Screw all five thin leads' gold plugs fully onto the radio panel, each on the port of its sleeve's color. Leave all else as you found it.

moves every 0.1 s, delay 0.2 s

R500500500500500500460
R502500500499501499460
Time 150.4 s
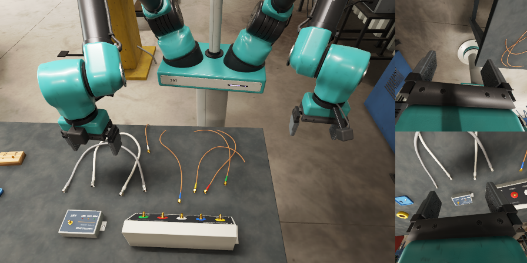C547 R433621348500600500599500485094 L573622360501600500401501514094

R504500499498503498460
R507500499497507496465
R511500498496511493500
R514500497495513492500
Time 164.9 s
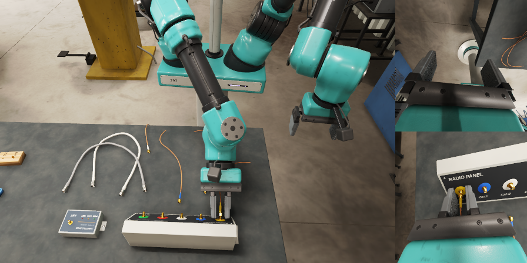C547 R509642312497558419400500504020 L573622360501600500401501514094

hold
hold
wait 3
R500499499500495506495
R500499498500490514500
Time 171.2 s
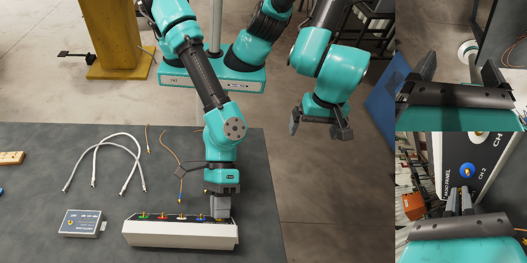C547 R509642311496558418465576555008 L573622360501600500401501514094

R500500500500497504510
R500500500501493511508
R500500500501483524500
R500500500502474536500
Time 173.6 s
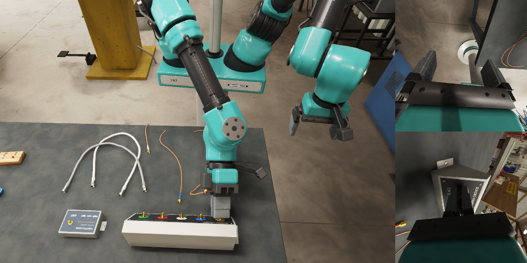C547 R509642311496558419525422443008 L573622360501600500401501514094

R500500500498531458500
R500500500498530457500
R500500500498530457500
R500500500499530458500
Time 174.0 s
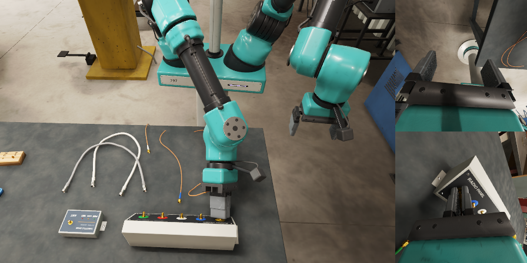C547 R509642311496558418450428452008 L573622360501600500401501514094

R500500500499530458500
R500500500498530458500
R500500500498530457500
R500499500498530457500
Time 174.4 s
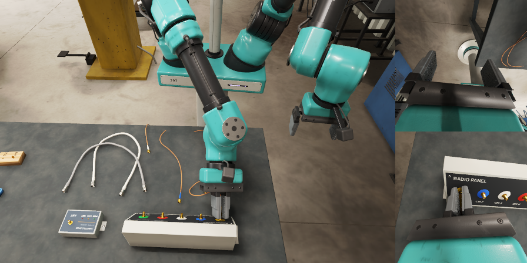C547 R509642311496558419403478489008 L573622360501600500401501514094

R500499500498531457500
R500499500498530458500
R500499500498530458500
R500499500499527461510
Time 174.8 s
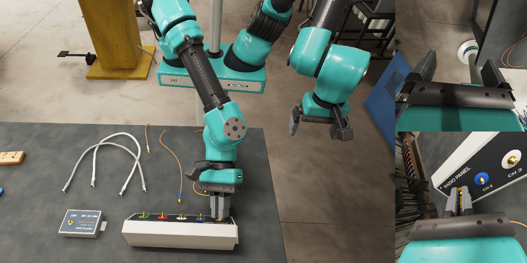C547 R509642311496558418421548538008 L573622360501600500401501514094

R500499500499515479508
R500500500500499502500
R500501500501484522500
R500501500502474536500
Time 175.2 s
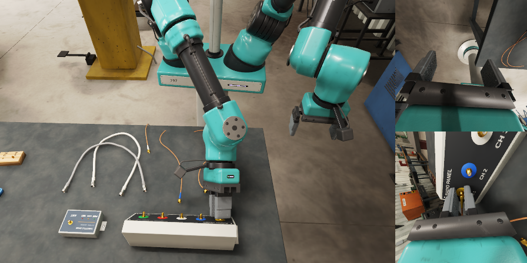C547 R509642311496558418461574554016 L573622360501600500401501514094

R500500500502471541500
R500500500502470543500
R500500500502470542500
R500500500502469542500
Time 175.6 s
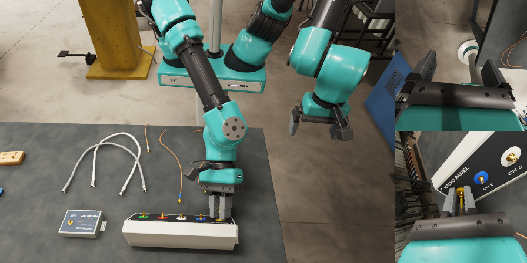C547 R509642311496558419413538531016 L573622360501600500401501514094

R500500500502469543500
R500500500501470543500
R500500500501470542500
R500500500502470542500
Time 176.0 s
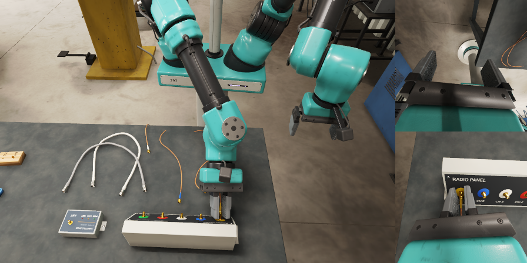C547 R509642311496558419404474486016 L573622360501600500401501514094

R500500500502470542500
R500500500502470542500
R500500500502469543500
R500500500502470543500
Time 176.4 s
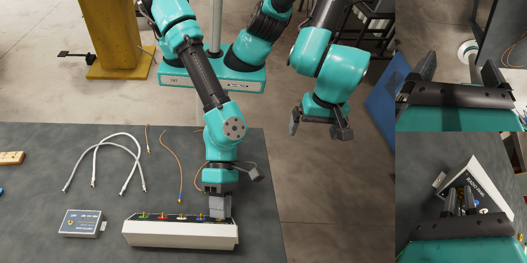C547 R509642311496558419453427450016 L573622360501600500401501514094

R500500500502470542500
R500500500502472538485
hold
R500500500500501499500
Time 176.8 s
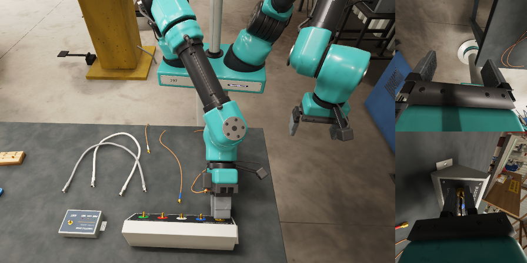C547 R509642311496558419529423444016 L573622360501600500401501514094

R500500500499516479500
R500500500498526464500
R500500500498530458500
R500500500498530458500
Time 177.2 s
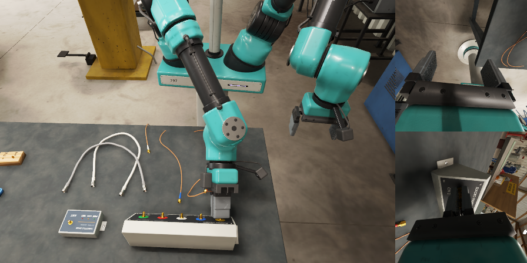C547 R509642311496558419516420442008 L573622360501600500401501514094

R500500500498530458500
R500500500498530458500
R500500500498530458500
R500500500498530457500
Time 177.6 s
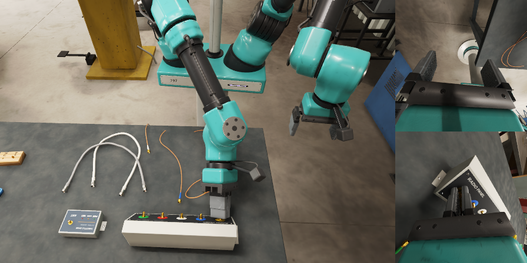C547 R509642311496558419441433455008 L573622360501600500401501514094

R500500500498530458500
R500499500499530458500
R500499500499530458500
R500499500498531457500
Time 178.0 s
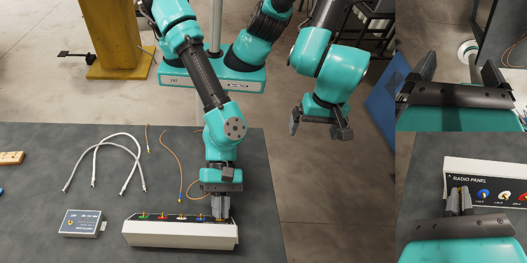C547 R509642311496557418403478489008 L573622360501600500401501514094

R500499500498530458500
R500499500498530458500
R500499500498530457500
R500499500498528461500
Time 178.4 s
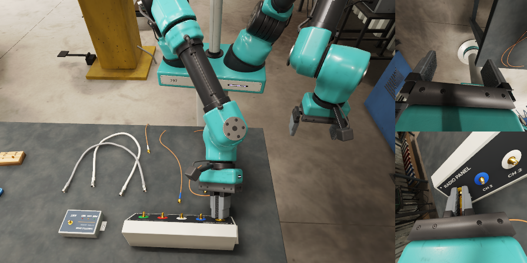C547 R509642311496558419420547537008 L573622360501600500401501514094

R500499500499518475500
hold
hold
hold
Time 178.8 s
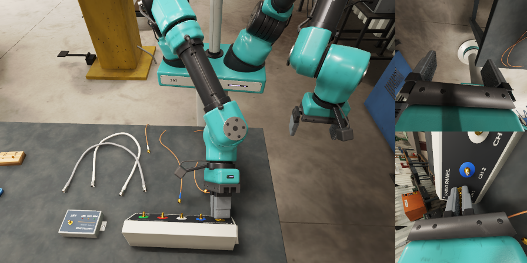C547 R509642311496558418465576555008 L573622360501600500401501514094

hold
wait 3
R500499500500497504510
R500499500501493510508
R500499500501484523500
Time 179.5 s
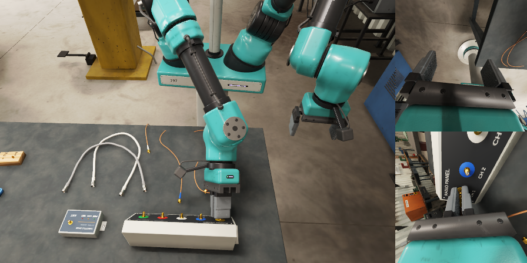C547 R509642311496558418465576555008 L573622360501600500401501514094

R500500500502475535500
R500501500502471541500
R499501500502469543500
R500501500502469542500
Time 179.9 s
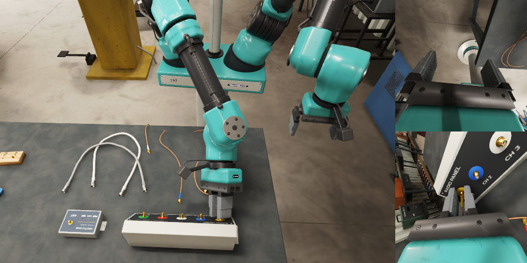C547 R509642311496558419431557544016 L573622360501600500401501514094

R500500500502469542500
R500500500501470542500
R500500500501470543500
R500500500502470543500
